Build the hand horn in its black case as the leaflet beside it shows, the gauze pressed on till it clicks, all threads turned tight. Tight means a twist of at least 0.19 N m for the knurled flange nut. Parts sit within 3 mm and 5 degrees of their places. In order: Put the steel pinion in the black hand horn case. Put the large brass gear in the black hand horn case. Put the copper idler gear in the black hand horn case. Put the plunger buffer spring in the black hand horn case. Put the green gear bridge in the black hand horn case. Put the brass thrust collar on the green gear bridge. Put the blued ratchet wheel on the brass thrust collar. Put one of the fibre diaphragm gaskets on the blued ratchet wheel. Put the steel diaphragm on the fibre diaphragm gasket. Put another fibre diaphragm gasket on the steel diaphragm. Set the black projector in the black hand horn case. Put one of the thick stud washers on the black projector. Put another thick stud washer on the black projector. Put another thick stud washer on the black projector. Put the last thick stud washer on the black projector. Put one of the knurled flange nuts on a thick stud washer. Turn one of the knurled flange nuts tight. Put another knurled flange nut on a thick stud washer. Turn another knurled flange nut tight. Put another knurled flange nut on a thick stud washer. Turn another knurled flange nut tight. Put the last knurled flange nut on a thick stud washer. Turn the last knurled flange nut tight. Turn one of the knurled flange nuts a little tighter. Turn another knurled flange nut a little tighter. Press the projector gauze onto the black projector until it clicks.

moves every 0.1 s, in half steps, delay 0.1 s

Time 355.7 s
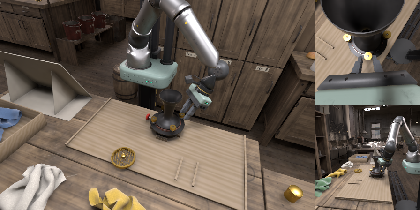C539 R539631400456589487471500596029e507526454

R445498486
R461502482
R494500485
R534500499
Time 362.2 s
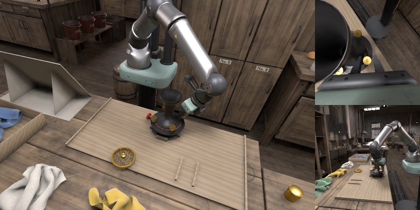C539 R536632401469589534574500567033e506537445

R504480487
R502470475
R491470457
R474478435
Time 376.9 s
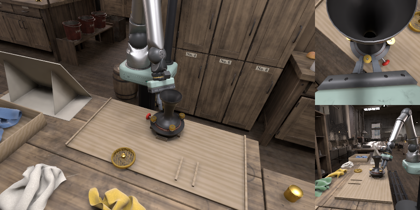C539 R518632410517589458407501463023e491504482

R497500496500532502500
R497500496500522500500
R497500496498510500500
hold
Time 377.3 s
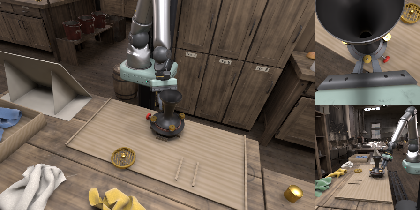C539 R518632410511589456403500477023e501505486

hold
R495500497500502500500
hold
hold
R500500500500500500500
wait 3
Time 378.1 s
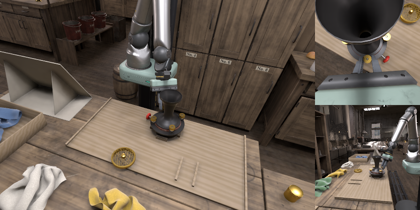C539 R518632410510589456403500478023e501505486

R500500500500500500510
R500500500500500500509
R500500500
hold
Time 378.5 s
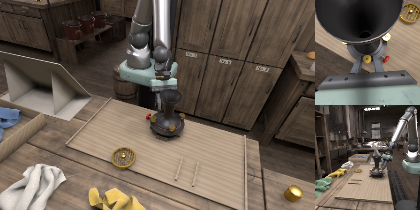C539 R518632410510589456403500478032e501505486

R500500500500496500500
R502500500500484500500
R500500498500470500500
R500500498500466500500e444500480
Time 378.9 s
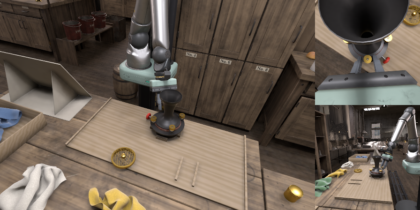C539 R518632410514589457405500469032e498504485

R502498500500464500500
R506498501500452500500
R502500500500434498500
R500500500500422498500
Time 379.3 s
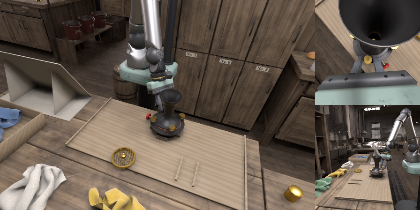C539 R518632410530589466426500433032e485505479

R500500502500418500500e489512469
R500500502502436500484
R500500500502470500500
hold
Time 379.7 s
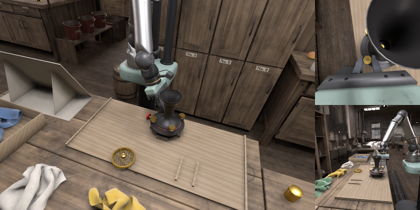C539 R518632410542589483462500407024e483507474

hold
R500500500500502500491
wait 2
R498500498500528500500
R498500498500554500500
R495500497500564500500
